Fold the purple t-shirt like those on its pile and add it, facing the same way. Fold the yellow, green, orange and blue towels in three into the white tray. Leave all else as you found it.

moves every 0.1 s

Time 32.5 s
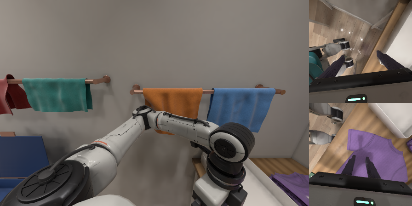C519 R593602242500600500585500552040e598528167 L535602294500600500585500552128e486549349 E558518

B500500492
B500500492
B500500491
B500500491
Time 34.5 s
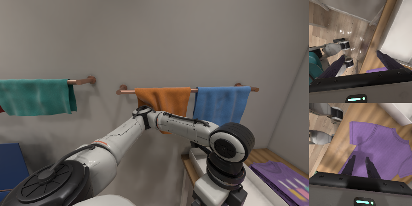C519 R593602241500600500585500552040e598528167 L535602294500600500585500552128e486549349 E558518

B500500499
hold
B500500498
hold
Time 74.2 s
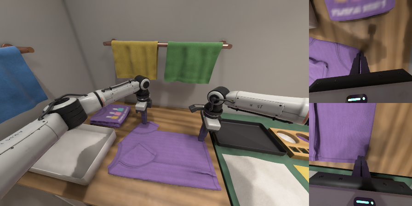C536 R558620335500600500520500598002e600536275 L482620366500600500519500598004e431553312 E510535

hold
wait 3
R500502498501500499500 L500496497500500500500
R500499497502499499500 L499489494501500500500
R500496496 L499483493502500500500
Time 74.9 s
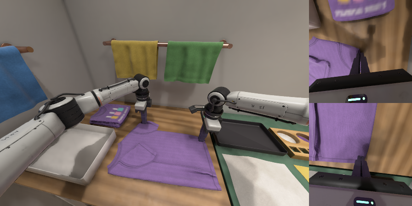C536 R558619334501600502519498598002e601535274 L482616364500600502519498598004e428553311 E510535

R500493497502500500500 L499481492502500500500
R499493497503500499500 L499483490
R499493496503500499500 L499484488501501499490
R499494496503500500500 L498484486502501499500
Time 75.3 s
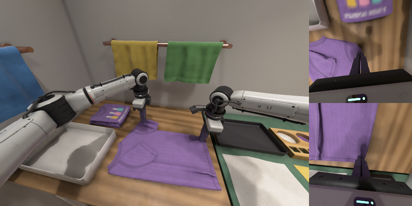C536 R557616332502600506519494598002e603533272 L481609359501600505520495598004e423550311 E510535

R499494496503500500500 L497483484502500500500
R499494494502500499500 L497484482501500500500
R500495493502500499500 L497486480501500500500
R499496493503500500500 L497488479502500499500
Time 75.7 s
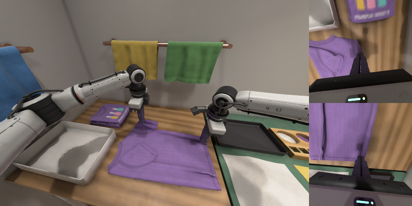C536 R557614330503599510519489598002e606531270 L480602351501600508520491598003e416549309 E510535

R499496493503500500500 L497490477502500499500
R499496493503500499500 L496492475501500500500e487497496
R499497493503500499500 L496493475501500500500e488496496
R499498492503500500500 L497495474502500500500e486497495
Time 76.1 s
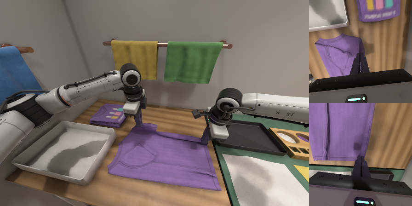C536 R556612326503599515519484597002e608530267 L478598340502599512520488597003e409548307 E510535

R499498492503500500500 L497498474502500500500
R499499491503500499500 L496500474501500500500
R499500492503500499500 L496502474501500499500
R499501492503500499500 L496504474502500499500
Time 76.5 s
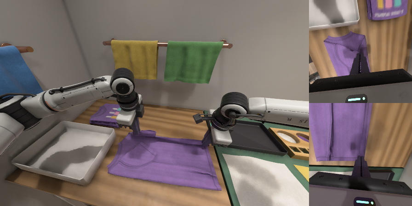C536 R556611323504598520519479596002e611529264 L477598328503599516520484597003e403548305 E510535

R499501492503500499500 L496505475502500500500
R499502492503500500500 L497507476502500500500
R499502493503500500500 L497509478
R499503494503500499500 L497512479501500500500
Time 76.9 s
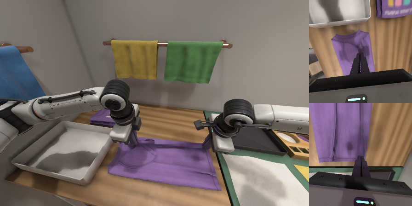C536 R555612319505597525518474595002e613529262 L475601318504598519520481596003e399550303 E510535

R499504494503500499500 L497514481502500499500
R499505494503500500500 L498515484502500499500
R499505495503500500500 L499515486502500500500
R500505497502500499500 L498515488502500500500
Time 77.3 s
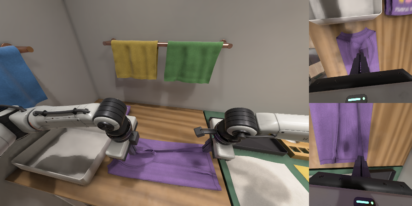C536 R555614317506595530518470594002e614530261 L474608311504597522519477595003e397553301 E510535

R500505497502500499500e500499500 L498516489502500499500
R499505497503500500500 L498517491502500499500
R499504498503500500500 L499515493502500500500
R500503499 L500509496
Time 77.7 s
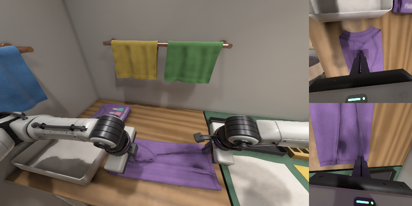C536 R555616316507594533518466592002e614531261 L473615307505597525519474595003e396557299 E510535

hold
hold
hold
L500500500
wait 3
R500500496
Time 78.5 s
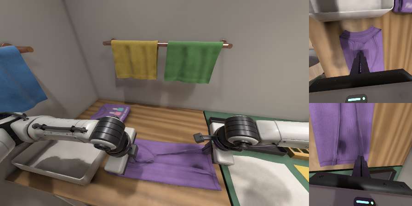C536 R555616316507594533518466592002e614531261 L473615307505597525519474595003e396558299 E510535

R500500493 L500501499
R499500492
R499500492 L499501499
L499501499
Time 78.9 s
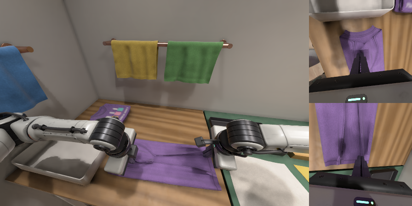C536 R554616312507594533518466592002e615531260 L473615307505597525519474595003e396558299 E510535

hold
R500501500
hold
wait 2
R500500500500500500516 L500500500500500500515
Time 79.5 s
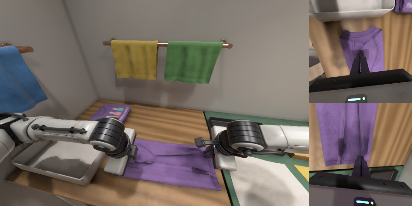C536 R554616312507594533518466592002e615531260 L473615307505597525519474595003e396558299 E510535

hold
hold
hold
hold
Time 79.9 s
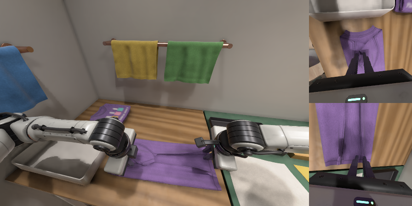C536 R554617312507594533518466592018e615531260 L473615307505597525519474595018e396558299 E510535

hold
R500500499498500500500 L500500499498500500500
R500500497494500501500 L500500497495500501500
R499500495490500502505 L499500496493500502504
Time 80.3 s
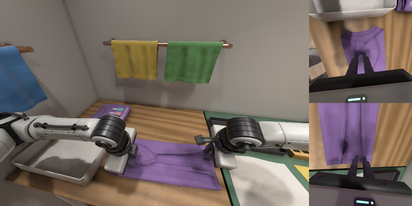C536 R554616312505596527518472594018e615531260 L473616306504598520519480596018e396558299 E510535

R498500493489500502500 L499500494492500502500
R498500491490500502508 L498500490493500501507
R498500488491500501500 L498500486494500501500
R498501485491500501510 L497501483493500501506
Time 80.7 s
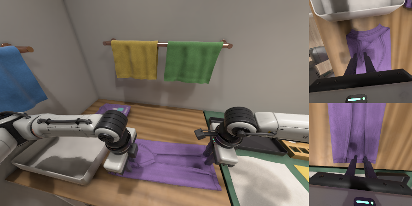C536 R553616308503599514519486597026e614531261 L472615302502599511520489597025e397558300 E510535

R498501484491500502500 L497501482493500501500
R499501485492500502503 L498500484494500501500
R499500488493500501500e499497501 L499500487495500501500
R498497490495500501500 L500498490496500501504
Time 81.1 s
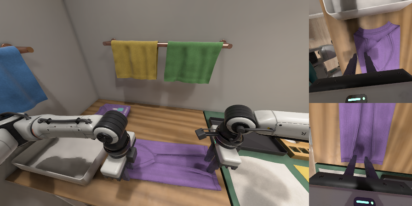C536 R553617301500600501519499598031e614531261 L471616294500600501520499598032e397559300 E510535

R498493491 L501494492
R499490493 L503490495
R499487495 L504487496
R499485496500500500503 L504486497
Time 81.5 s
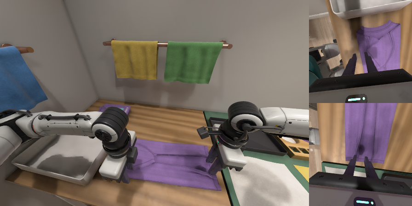C536 R552612298500600500519500598031e615529260 L473611292500600500520500598032e399557301 E510535

R500485497 L504487498
R500489497 L503490499500500500503
R500495499 L502495500
hold
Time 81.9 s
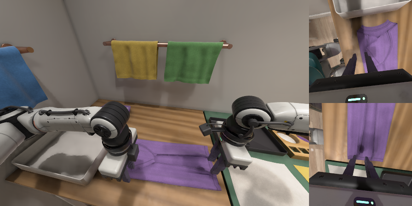C536 R552608297500600500519500598034e615527259 L474607291500600500520500598032e401555303 E510535

hold
L500500500499500500503
hold
hold
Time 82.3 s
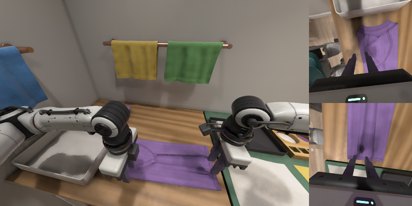C536 R552608297500600500519500598034e615527259 L474607291500600499520501598035e401555303 E510535

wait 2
B500500499
B500500489
B500500472
B500500455
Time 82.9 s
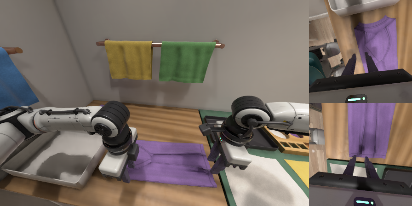C536 R552608297500600500519500598034e614527261 L474608291500600499520501598035e400555301 E510535

R501500499500501500500 B500500447
B500500447
B500500457
B500500473
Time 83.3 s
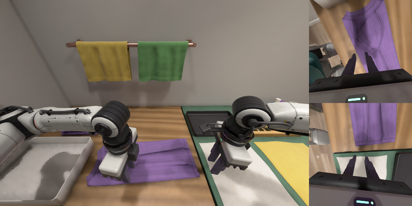C536 R552608297500600500520500598034e615527260 L474607291500600499520501598035e400555302 E510535

hold
R499500501
hold
hold
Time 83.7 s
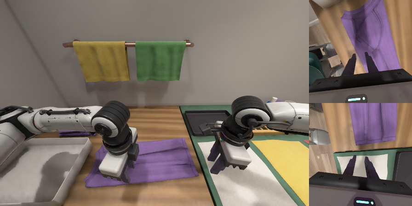C536 R552608297500600500520500598034e615527259 L474607291500600499520501598035e401555303 E510535

hold
R498499500500496500500 L500499504500502500500
R497499500500492500500 L501498509500504500500e499492501
R497499500501490500500 L501497511500505500500e499489501
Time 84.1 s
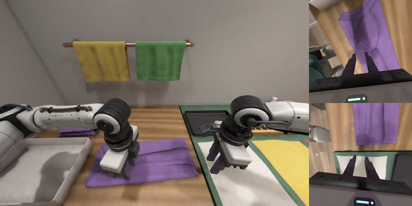C536 R551608297500600500512500599034e615527259 L474607294500600499524501597035e401554303 E510535

R497499500501489500500 L502496511500505500500e501489502
R496499500500489500500 L503497510500505500500e501493502
R496499499500489499500 L504497511500505500500
R496499499501488499500 L505498512501505500500
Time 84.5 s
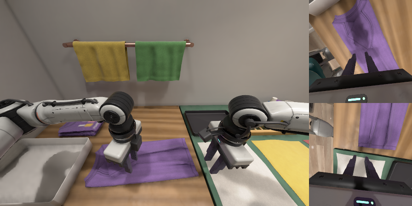C536 R549607297501600501494499600034e614527260 L476606299500600499531501595035e402551304 E510535

R496499500501488500500 L505498512501505500500
R495499500500487500500 L506498512500506500500
R495499500500487500500 L507498512500506500500
R496499500501487500500 L508498513500506500500
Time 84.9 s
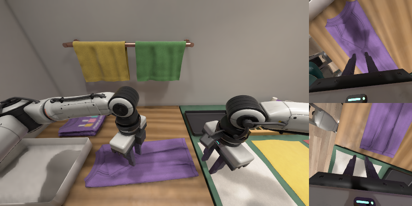C536 R547607297501600502474498597034e613527261 L478605304499600499540501592035e404550305 E510535

R496500500501486500500 L509499513500506499500
R495500500500486500500 L510499512501506499500
R495500500500486500500 L510499512501507500500
R496500499501486499500 L511499512500507500500
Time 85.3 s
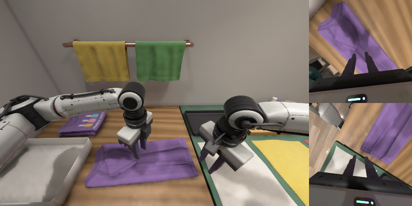C536 R545607297500600503454497589034e612527262 L483604310500600499549501587035e409550307 E510535

R495500499501485499500 L512499513500506500500
R495499500500485500500e498498502 L513500513501507500500
R496500500500485500500e499497501 L513500512501507500500
R496500500501485500500 L513500512501507500500
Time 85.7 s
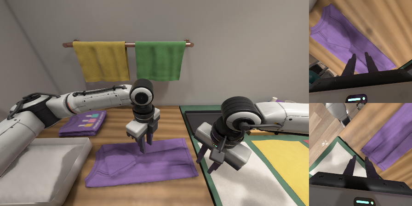C536 R543607297500600504434497575034e611527264 L489604315499600500558501581035e415550309 E510535

R495500500501485500500 L514500511500507499500
R495500500501485500500 L514500511500507499500
R496500500501485499500 L514499511501507500500
R496500500500486499500 L515500510501510500500
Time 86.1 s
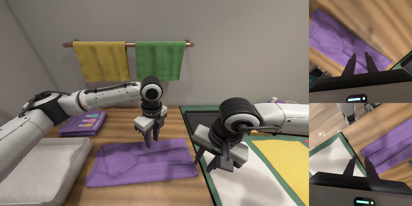C536 R541607297500600506418497558034e610527264 L495604320500600500567500574035e421549311 E510535

R495501500500487499500 L516501510500513500500
R496501500501488499500 L517502510500514500500
R496501499501488499500 L519503510501514499500
R496502499501487500500 L520503509501514499500
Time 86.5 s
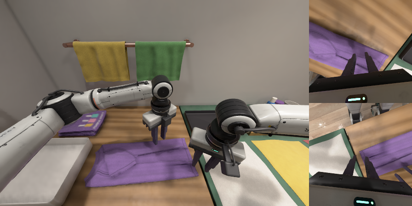C536 R539607297500600506410497543034e609527266 L502605324500600500580500560035e429549312 E510535

R496503500501487500500 L521504509500514500500
R497503501500488499500 L522504509500514500500
R497503500500489499500 L523504508501513499497
R497504500501489499500e497498502 L523505508501513499500
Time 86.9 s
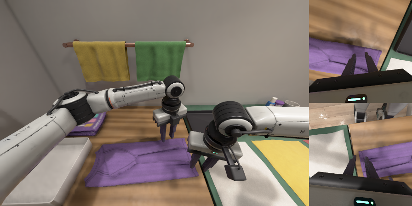C536 R538608297500600507403498523034e608528267 L513607328500600500592500539035e439549312 E510535

R497504500501489499500 L523505507500513500500
R496503500501490499500 L522505507500512500500
R497503500500490500500 L522505506501511499500
R497503500500490500500 L521505506501511499500e522496497
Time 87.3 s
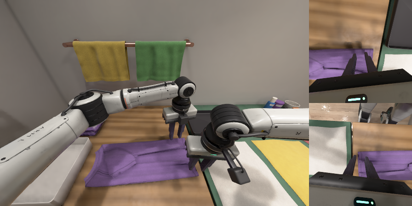C536 R536610297499600508400499507034e607528268 L523609331500600500598500521032e450548311 E510535

R497503500501491499500 L521506506501510500500
R498504500501491499500 L521505505501510500500
R498503500500492500500 L518505504500509500500
R499502500500495500500 L511503503500505499500
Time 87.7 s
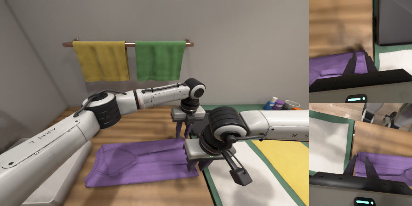C536 R535611297499600509400500494034e606529269 L531611333499600500600501507032e460547308 E510535

hold
hold
hold
R499503500 L500503500
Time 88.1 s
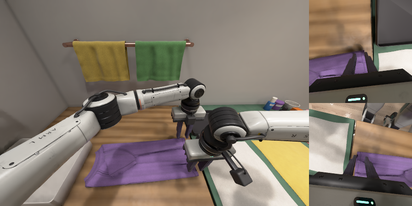C536 R535611297499600509400500493034e606529269 L532611333500600500600500507032e461548308 E510535

R499506500 L499506499
R498508500 L498508499
R498509501 L498509499
R498510501 L499510499
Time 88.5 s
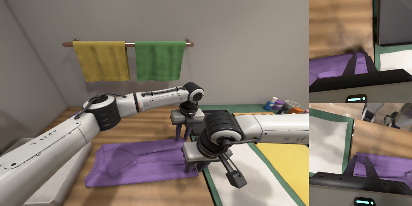C536 R535615297499600509400500493034e605531270 L531615333500600500600500507032e460550308 E510535

R497509501 L499509499
R498508500 L499508499
R499507500500500500497 L498507500
R499504500 L499505500
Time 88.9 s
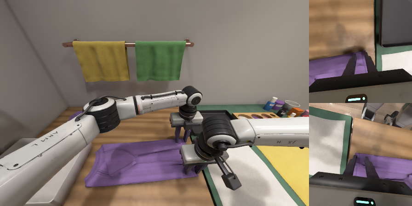C536 R534618297499600509400500493034e604533271 L530619332500600500600500507032e459552308 E510535

hold
R500501500
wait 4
R500501500
R500502500 L500502500
hold
R500502500 L500502500
R500503500 L500503500
hold
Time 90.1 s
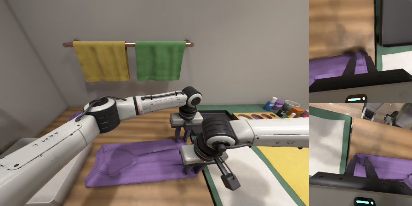C536 R533619297499600509400500493031e604533272 L531619333500600500600500507032e459552308 E510535

hold
hold
R500503500
hold
hold
L500503500
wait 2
R500503500500500500497 L499503500500500500495
hold
R499503500500500500491 L498503500500500500490
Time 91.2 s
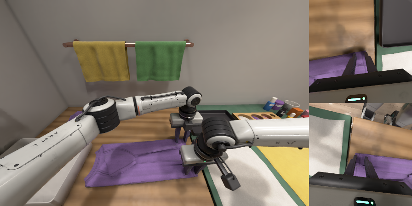C536 R533619297499600509400500493031e604533272 L531619333501600500600499507032e459552308 E510535

R498503500 L498503500500500501490
L498503500
R499504500500500500497 L498503500499500500497
R498503500500500500494 L497504500499500500493
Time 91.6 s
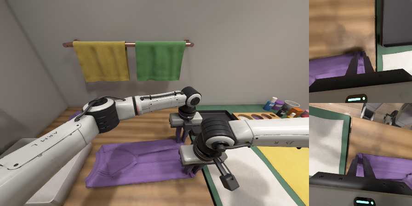C536 R533619297499600509400499493017e604533272 L530619332500600500600500507016e459552308 E510535

hold
R499504500500500499497 L498503500500500500497
R498504500 L497504500
R498503500499500500495 L497504500500500501497
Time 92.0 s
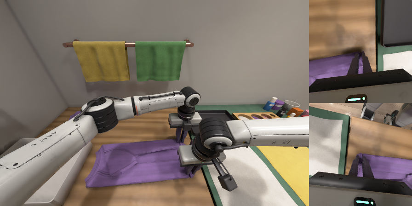C536 R532619297500600509400500493014e603533273 L529619332501600500600499507013e458552309 E510535

L497504500500500501500
R499504500500500500497 L497504500500500500497
R498504500 L497505500
L498505500500500501497
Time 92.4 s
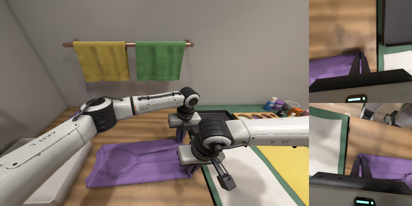C536 R531619297499600509400500493008e602533273 L529619332501600501600499507003e457552309 E510535

R498504500 L497504500
L497505500
R498504500 L497504500499500500500
L497504500
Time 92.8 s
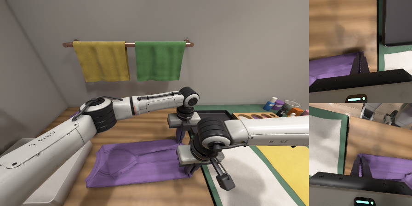C536 R531619297499600509400500493008e602533274 L528619332501600500600499507003e456552309 E510535

hold
hold
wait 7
R497497499 L497498500
R495490499 L495491500
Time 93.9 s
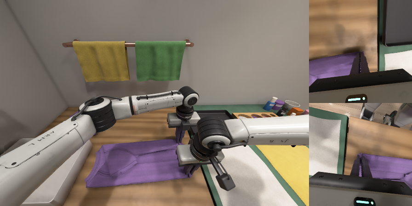C536 R530618297499600509400500493008e602533273 L527618332500600500600500507003e456552309 E510535

R493485500 L495485500
R493482500 L495482500
R492482499 L494482499
R491482500 L493483499
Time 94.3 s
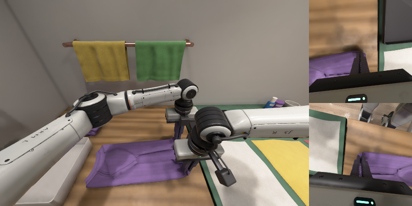C536 R527610297499600509400500493008e600529274 L525610332500600500600500507003e453549310 E510535

R489484500500501500500 L492483500500501501500
R488484499500502500500 L492484499500502500500
R487484499500503500500 L490485499500503500500
R485485499500504500500 L488485499500503501500
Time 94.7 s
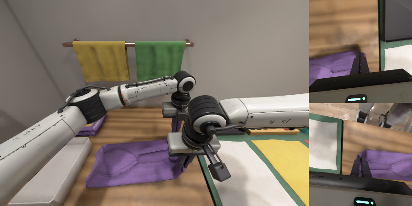C536 R521603296500600509400500497008e595525276 L520603331500600500600500503003e449546311 E510535

R484486498499504500500 L488485499499504501500
R483486499500503500500 L487486499499504500500
R482488499500503500500 L486488498500503500500
R481489498500503500500e483490506 L486489498500503500500
